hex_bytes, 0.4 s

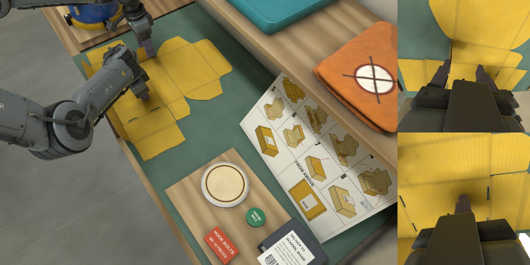R -190 821 617, 17 98 12, 57 0 -82, 0. L -187 745 768, 12 99 -11, 51 -16 -85, 63. Base. Camera 1638, 0 87 50, 100 1 0

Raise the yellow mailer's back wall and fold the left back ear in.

800800800800800800FFF8385547BD8DC832819528800800800
